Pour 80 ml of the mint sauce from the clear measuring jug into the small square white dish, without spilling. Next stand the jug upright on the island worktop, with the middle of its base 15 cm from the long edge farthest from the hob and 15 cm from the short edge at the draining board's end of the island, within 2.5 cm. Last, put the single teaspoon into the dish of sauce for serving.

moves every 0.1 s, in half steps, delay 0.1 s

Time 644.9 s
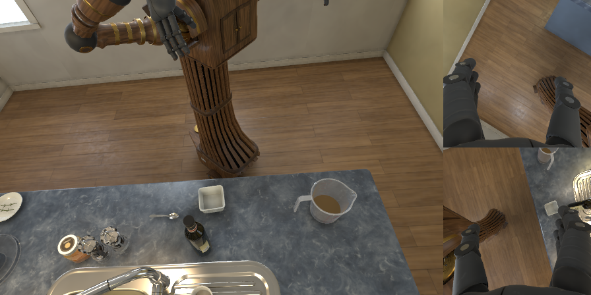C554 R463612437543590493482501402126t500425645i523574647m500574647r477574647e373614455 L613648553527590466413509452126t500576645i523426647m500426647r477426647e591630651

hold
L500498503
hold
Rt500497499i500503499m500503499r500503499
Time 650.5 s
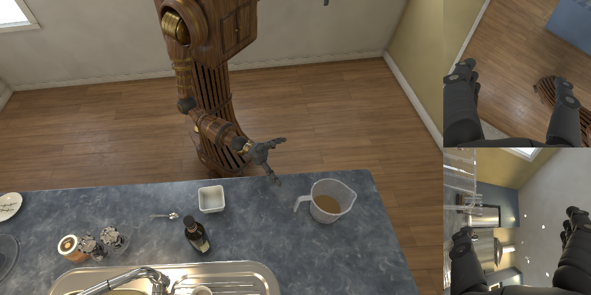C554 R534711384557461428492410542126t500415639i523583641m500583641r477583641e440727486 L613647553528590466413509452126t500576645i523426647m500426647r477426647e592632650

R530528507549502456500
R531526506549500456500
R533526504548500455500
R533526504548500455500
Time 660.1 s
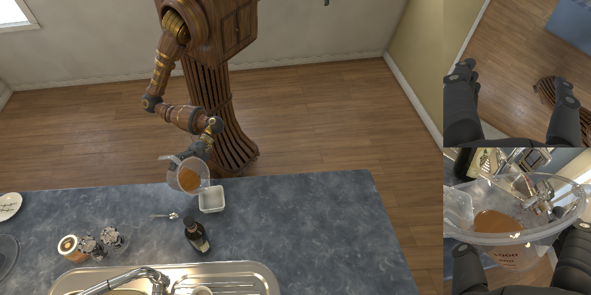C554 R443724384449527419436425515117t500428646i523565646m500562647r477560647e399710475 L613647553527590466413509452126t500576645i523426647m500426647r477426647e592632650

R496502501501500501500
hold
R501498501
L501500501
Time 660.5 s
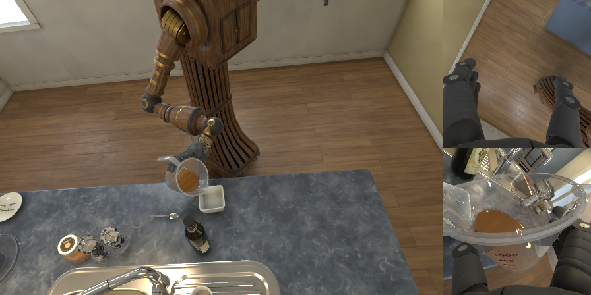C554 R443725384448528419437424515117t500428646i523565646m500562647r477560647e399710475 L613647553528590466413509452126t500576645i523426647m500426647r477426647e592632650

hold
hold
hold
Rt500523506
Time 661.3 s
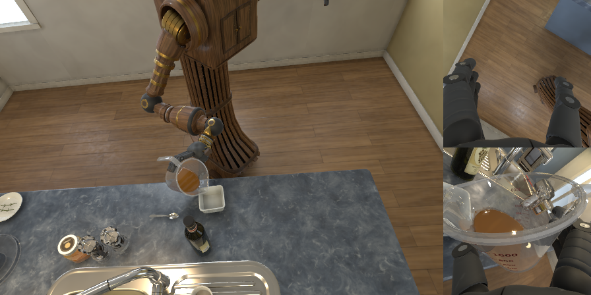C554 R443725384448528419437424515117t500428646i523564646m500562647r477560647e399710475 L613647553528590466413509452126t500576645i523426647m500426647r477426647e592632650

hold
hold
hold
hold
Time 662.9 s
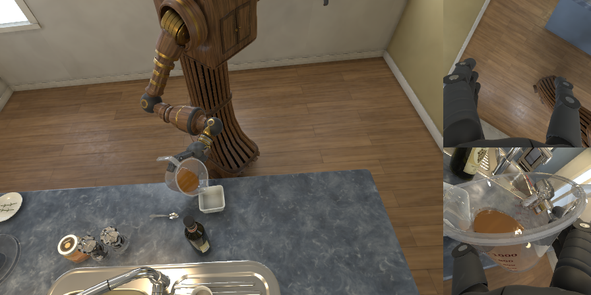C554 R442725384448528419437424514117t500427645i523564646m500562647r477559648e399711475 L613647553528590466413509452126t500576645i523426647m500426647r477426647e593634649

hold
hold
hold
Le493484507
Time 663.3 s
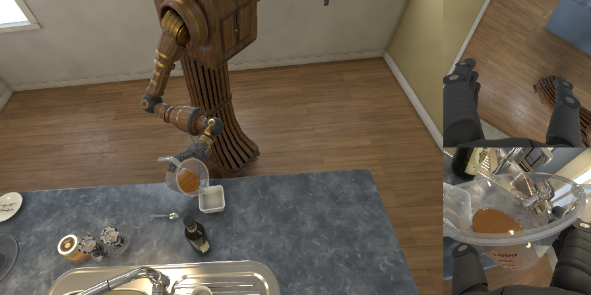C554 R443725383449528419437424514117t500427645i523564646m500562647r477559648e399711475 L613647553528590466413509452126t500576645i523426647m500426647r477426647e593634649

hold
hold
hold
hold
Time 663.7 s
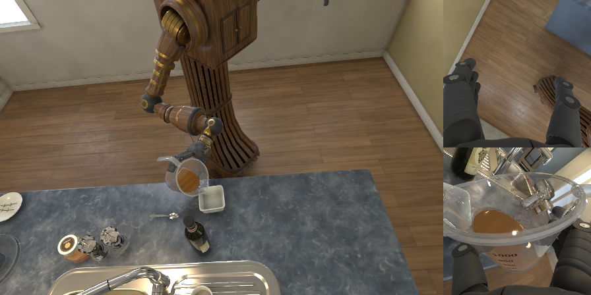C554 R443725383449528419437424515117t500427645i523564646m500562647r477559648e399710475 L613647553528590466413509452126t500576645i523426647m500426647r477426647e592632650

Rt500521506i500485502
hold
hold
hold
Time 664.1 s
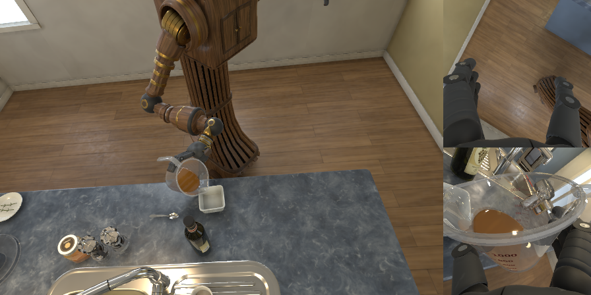C554 R443725383448528419437424515117t500427645i523564646m500561647r477559648e399710475 L613647553528590466413509452126t500576645i523426647m500426647r477426647e592632650

hold
hold
hold
hold
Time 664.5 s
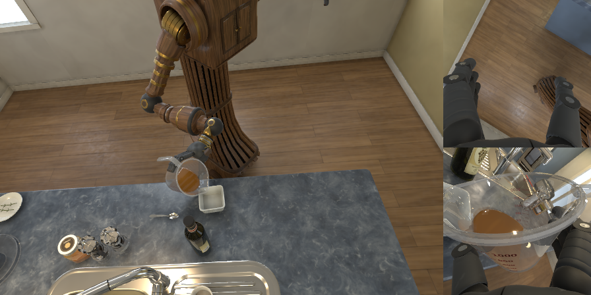C554 R443725384448528419437424515117t500426645i523564646m500561647r477559648e399710475 L613647553528590466413509452126t500576645i523426647m500426647r477426647e592632650

hold
hold
hold
L497498503
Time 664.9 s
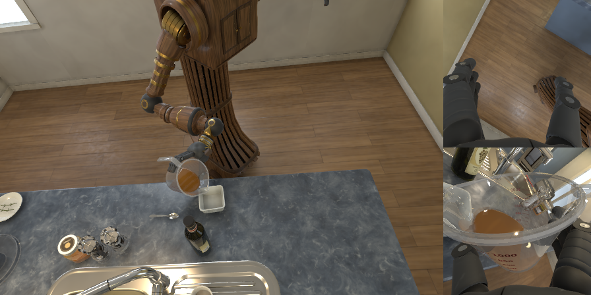C554 R443725383449528419437424514117t500426645i523564646m500561647r477559648e399710475 L613647553528590466413509452126t500576645i523426647m500426647r477426647e592632650

R500496503
R500498500 Le479456516
Le477452514
hold
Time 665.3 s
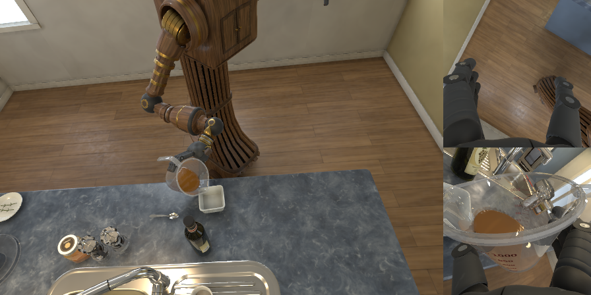C554 R443725383448527419437424515117t500426645i523564646m500561647r477559648e399710475 L613647553528590467413509452126t500576645i523426647m500426647r477426647e589625652

hold
hold
Le527556482
hold
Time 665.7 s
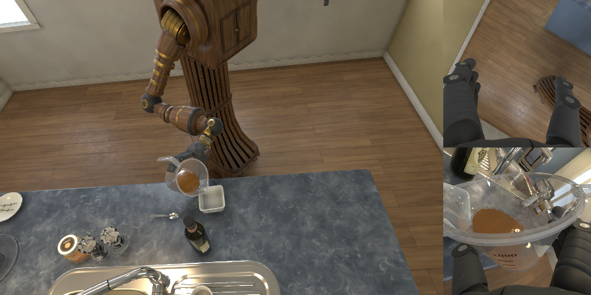C554 R442725384448528419437424515117t500426645i523564646m500561647r477559648e399710475 L613647553528590466413509452126t500576645i523426647m500426647r477426647e591630651

hold
hold
hold
hold
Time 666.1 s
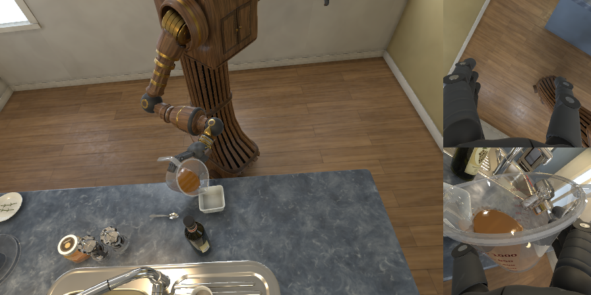C554 R443725383448528419437424515117t500426645i523564646m500561647r477559648e399710475 L613647553528590466413509452126t500576645i523426647m500426647r477426647e592632650

hold
hold
hold
hold
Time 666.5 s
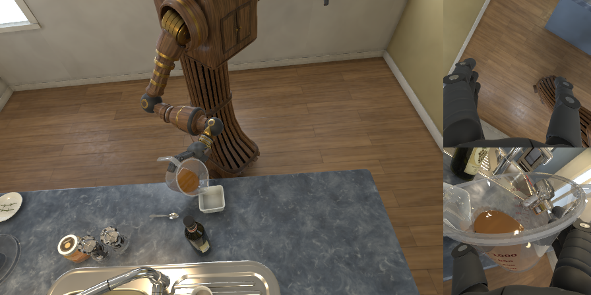C554 R443725383448528419437424515117t500426645i523564646m500561647r477559648e399710475 L613647553528590466413509452126t500576645i523426647m500426647r477426647e592632650

hold
hold
hold
R500500500501500504500
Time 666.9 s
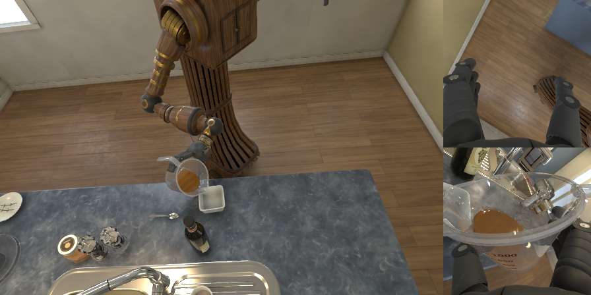C554 R443725383448528419437424515117t500426645i523564646m500561647r477559648e399710475 L613647553528590466413509452126t500576645i523426647m500426647r477426647e592632650

R500504500503500508500
R497504500504500510500
R494504500506500511500
R499504499507500513500 Le507514493
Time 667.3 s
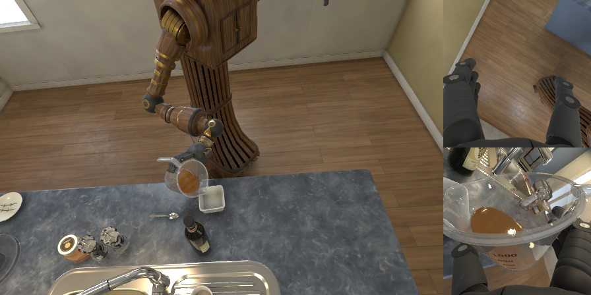C554 R441726383446526420442419512117t500426645i523564646m500561647r477559648e400712476 L613647553528590466413509452126t500576645i523426647m500426647r477426647e592632650

R503502497507500513500
R506500497507500513500
R506496497507500513500
R503494500506500511500 L499500501
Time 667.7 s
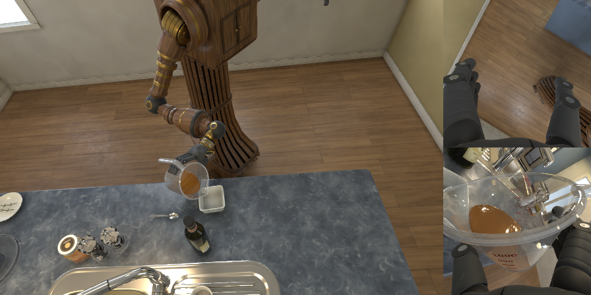C554 R443726382444526421451413507117t500426645i523564646m500561647r477559648e404714476 L613647553528590466413509452126t500576645i523426647m500426647r477426647e593634649

R501494501503500508500
R499496501503500506500t500531507i500480502m500482501r500485501 Le493484507
hold
R500498500501500501500
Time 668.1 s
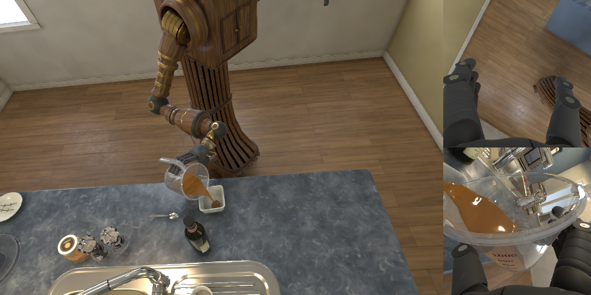C554 R443726382443525422455411505117t500427645i523564646m500561647r477559648e405714476 L613647553528590466413509452126t500576645i523426647m500426647r477426647e592632650

hold
R501496501500500503500
R501496501
R503496500501500501500
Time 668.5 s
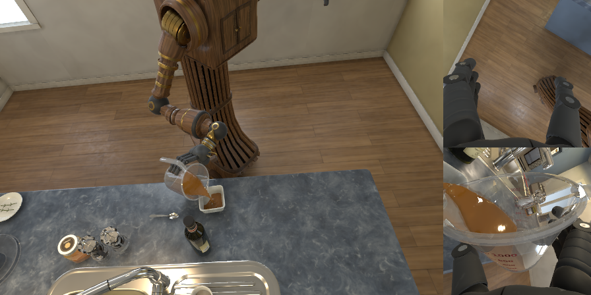C554 R443726382442524422456410504117t500427645i523564646m500561647r477559648e406715476 L613647553528590466413509452126t500576645i523426647m500426647r477426647e592632650

R501496499501500501500
R500498500
R500498500500500503500
hold
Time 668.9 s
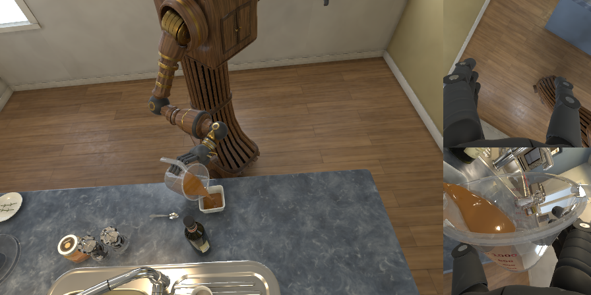C554 R443726382442524422457410504117t500427645i523564646m500561647r477559648e407715476 L613647553528590466413509452126t500576645i523426647m500426647r477426647e592632650

R501496501501500501500
R501498501501500501500
hold
R500498500501500501500
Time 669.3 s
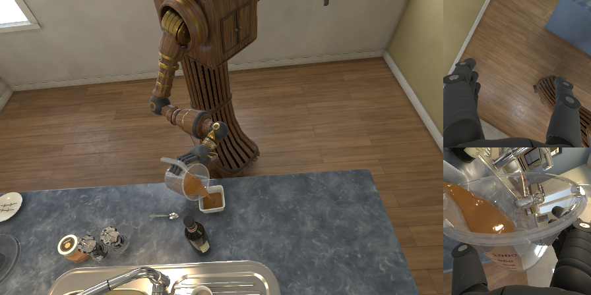C554 R443725382442524423458409503117t500427645i523564646m500561647r477559648e407715476 L613647553528590466413509452126t500576645i523426647m500426647r477426647e592632650

R500496500
R501496501500500503500
R501496501500500503500
R500498500501500501500
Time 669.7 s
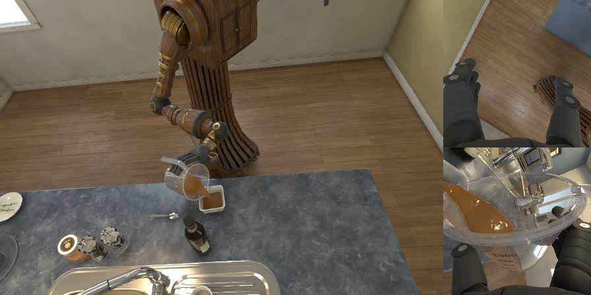C554 R444725382441524423460408502117t500427645i523564646m500561647r477559648e408716476 L613647553528590466413509452126t500576645i523426647m500426647r477426647e592632650

hold
R497500503499500499500
R496502504497500494500
R493502507493500487500 L497498503
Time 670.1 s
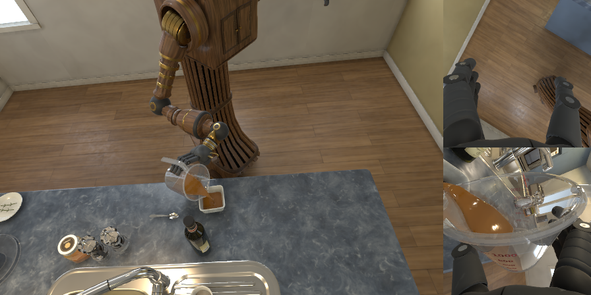C554 R443726382442525422457410503117t500427645i523564646m500561647r477559648e407715476 L613647553528590466413509452126t500576645i523426647m500426647r477426647e592632650

R492504506490500482500
R490504504489500477500 Le475450517
R492502503489500477500
R492500503489500480500
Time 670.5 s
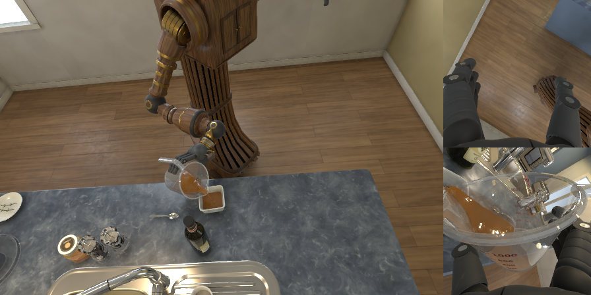C554 R442726383446526420445417510117t500427645i523564646m500561647r477559648e401712475 L613648553528590467413509452126t500576645i523426647m500426647r477426647e589626652

R493498504491500483500
hold
R503498503 Le521544484
R503500500500500500500
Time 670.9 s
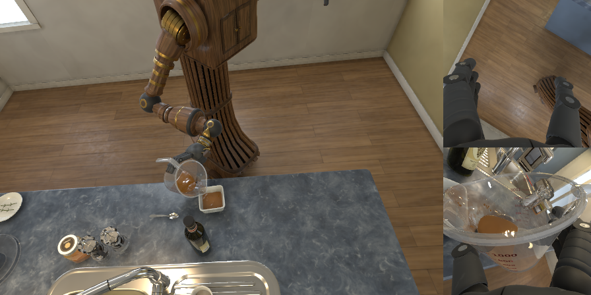C554 R441726383448527419438422513117t500427645i523564646m500561647r477559648e398710475 L613647553527590466413509452126t500576645i523426647m500426647r477426647e591631650

hold
hold
hold
hold
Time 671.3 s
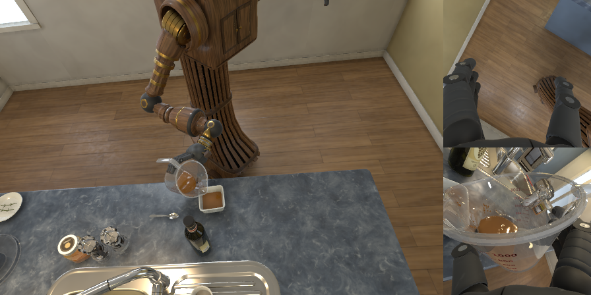C554 R441727383448527419438422513117t500427645i523564646m500561647r477559648e398710475 L613647553528590466413509452126t500576645i523426647m500426647r477426647e592632650

R500498503
R500498503
hold
hold
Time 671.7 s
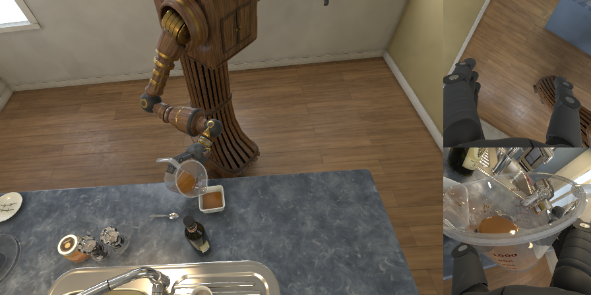C554 R441727383448527419438422513117t500427645i523564646m500561647r477559648e398710475 L613647553528590466413509452126t500576645i523426647m500426647r477426647e592632650

hold
hold
hold
hold
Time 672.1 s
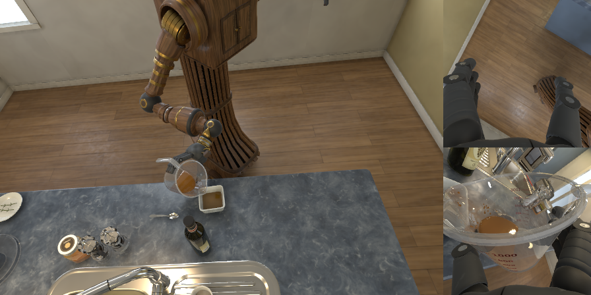C554 R441727383448527419438422513117t500427645i523564646m500561647r477559648e398710475 L613647553528590466413509452126t500576645i523426647m500426647r477426647e592632650

hold
hold
hold
R497498503
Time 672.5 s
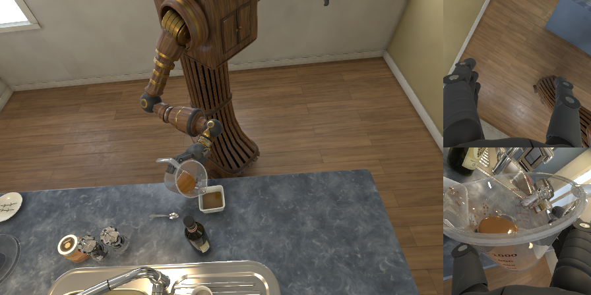C554 R441727383448527419438422514117t500427645i523564646m500561647r477559648e398710475 L613647553527590466413509452126t500576645i523426647m500426647r477426647e592632650

L499498501
R504498499 Le506512494
R511490503499498499500 L503500500
R517478508497496497500
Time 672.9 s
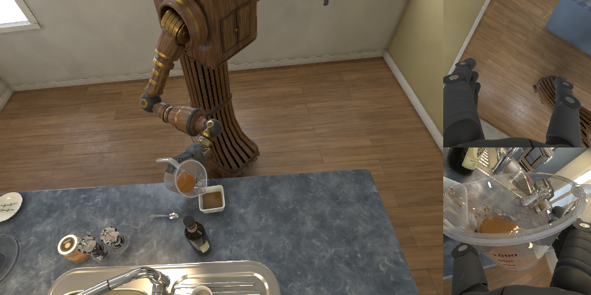C554 R442726384449527419438423513117t500427645i523564646m500561647r477559648e398710476 L613647553528590466413509452126t500576645i523426647m500426647r477426647e593634649

R525466514497494494500
R535460516496494493500
R545458514496490490500 Le493486507
R561456510496486487500
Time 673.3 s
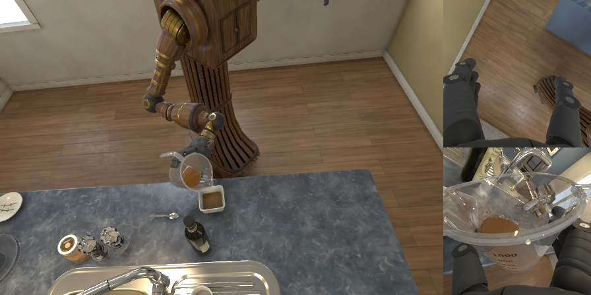C554 R450718386455528415433427512117t500427645i523564646m500561647r477559648e402712477 L613647553528590466413509452126t500576645i523426647m500426647r477426647e593633650

R576462503493484484500
R592472496493484482500
R599484489494482480500
R600496484494482480500
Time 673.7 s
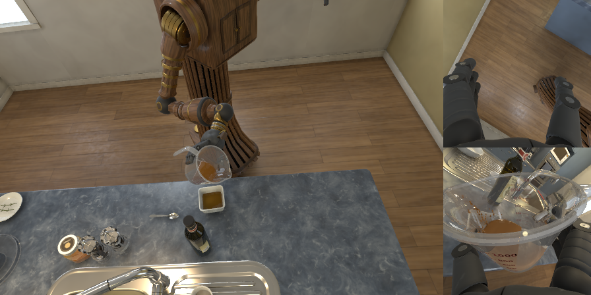C554 R469712385469529409423437506117t500427645i523564646m500561647r477559648e419722482 L613647553528590466413509452126t500576645i523426647m500426647r477426647e592632650

R599502483494482480500
R598508482496484482500
R598510479496484482500
R599512480497484483500
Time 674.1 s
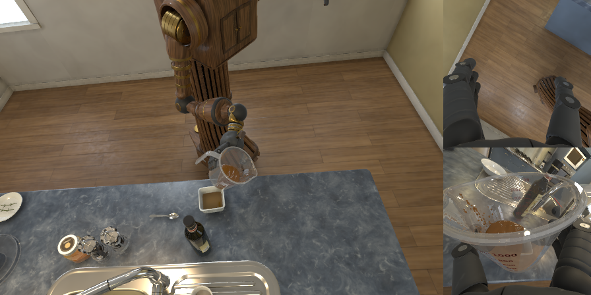C554 R492713380484529405414449498117t500427645i523564646m500561647r477559648e439726486 L613647553528590466413509452126t500576645i523426647m500426647r477426647e592631650

R600514481497484483500
R600514481497484483500
R598514482497484483500
R598516482500484483500 L499500501
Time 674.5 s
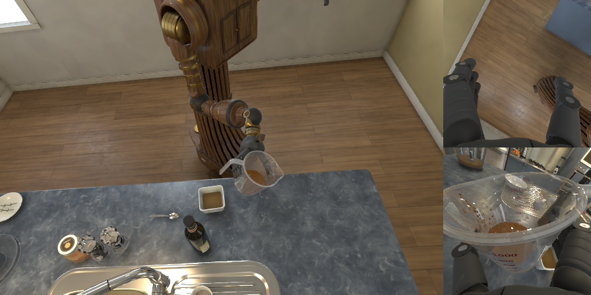C554 R514716375498527404409459490117t500427645i523564646m500562647r477559647e455726487 L613647553528590466413509452126t500576645i523426647m500426647r477426647e592631650

R599516483500484483500
R599516483500484483500
R599516483500484483500
R598516484500484483500
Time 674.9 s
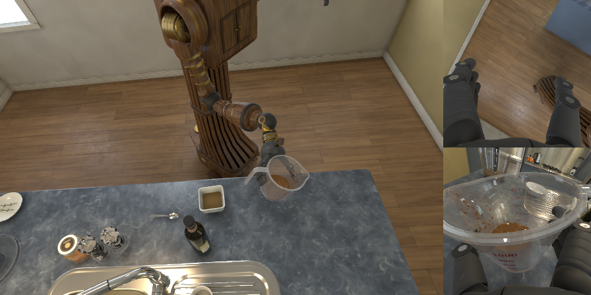C554 R537720371513526404407471480117t500427645i523564646m500562647r477559647e469723484 L613647553528590466413509452126t500576645i523426647m500426647r477426647e592631650

R598518484500484483500
R598518484500484483500
R596518486501482484500
R596520489501480484500
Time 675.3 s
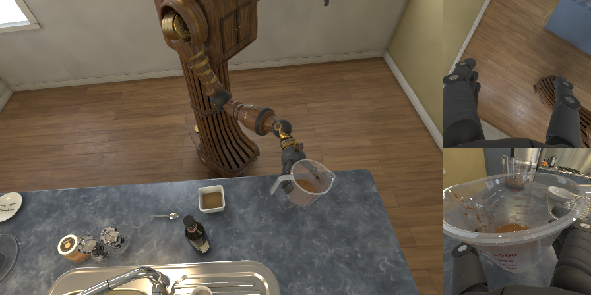C554 R560724367527524407407482468117t500427645i523564646m500562647r477559647e480717479 L613647553528590467413509452126t500576645i523426647m500426647r477426647e592631650

R595522490501480484500 L497498503
R593526489501480484500
R585532489504478487500 Le475452517
R575538490506478489500
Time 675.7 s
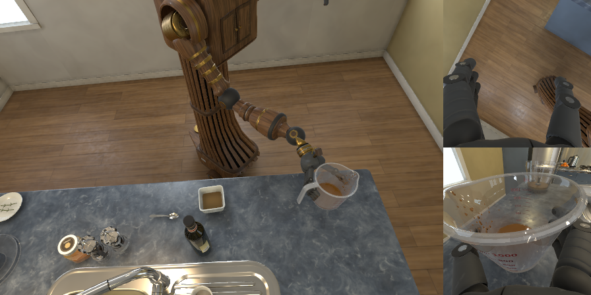C554 R581729365544520412411492454117t500428645i523564646m500562647r477559647e490709471 L614648553527590466413509452126t500576645i523426647m500426647r477426647e590628652

R559536494506480492500
R547534499508480494500
R533532501508484497500
R523530503504490499500 Le521544484
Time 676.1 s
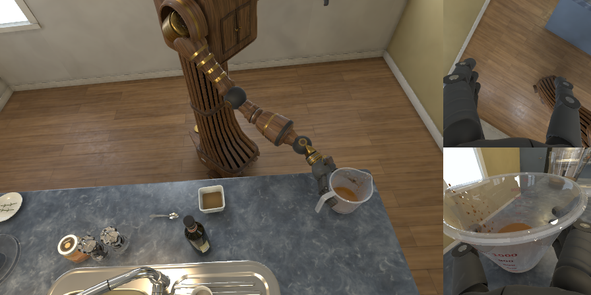C554 R593736364556522420418499442117t500428645i523564646m500562647r477559647e496701464 L613647553528590466413509452126t500576645i523426647m500426647r477426647e590628652

R510526501503494500500
R501518499
R499510499
hold
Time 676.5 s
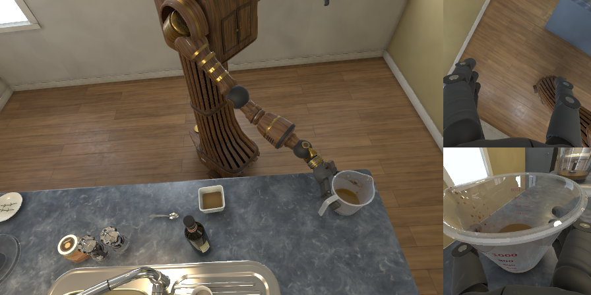C554 R594741364558523422420500440117t500428645i523564646m500562647r477559647e498698461 L613647553527590466413509452126t500576645i523426647m500426647r477426647e592632650

hold
hold
hold
hold
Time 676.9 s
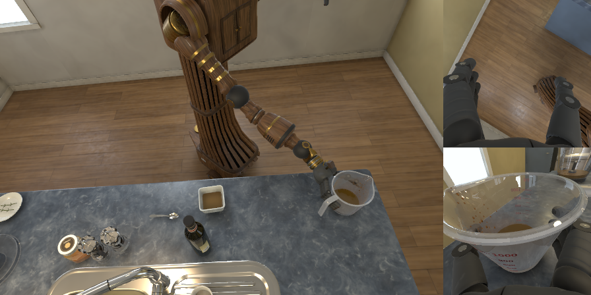C554 R594741364558523422420500440117t500428645i523564646m500562647r477559647e498698461 L613647553527590466413509452126t500576645i523426647m500426647r477426647e592632650

hold
R499498499
hold
hold
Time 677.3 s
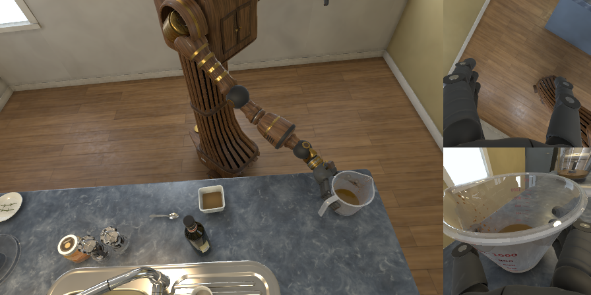C554 R594740364558523422420500440117t500428645i523564646m500562647r477559647e498698461 L613647553528590466413509452126t500576645i523426647m500426647r477426647e592632650

hold
hold
Rt500518505i500487502m500489501r500490501
Rt500503501i500498500m500498500r500498500
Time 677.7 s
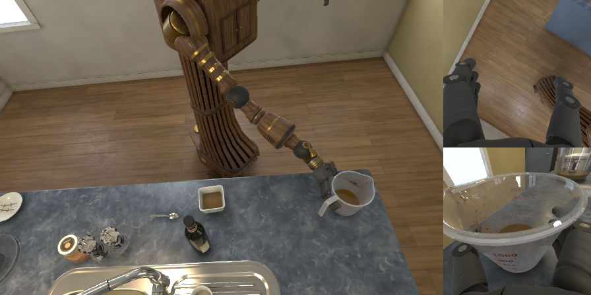C554 R594740364558523422420500440117t500427645i523564646m500562647r477560647e498698461 L613647553528590466413509452126t500576645i523426647m500426647r477426647e592632650

Rt500499500i500501500m500501500r500501500
Rt500498500i500502500m500502500r500502500
R499498501t500497500i500503501m500503501r500503501
Rt500495498i500508500m500508500r500509500
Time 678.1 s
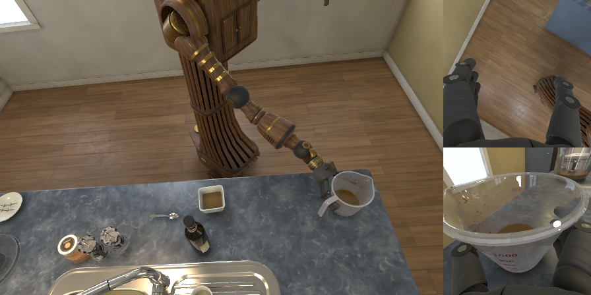C554 R594740364558523422420500440125t500424645i523568646m500566646r477563647e498698461 L613647553527590466413509452126t500576645i523426647m500426647r477426647e592632650

R499500501t500488493i500513497m500513497r500514497 L499498501
R503502500500500500500t500489492i500510497m500512497r500513496 Le508516492
Rt500495497i500505498r500509497
Rt500502501m500503499
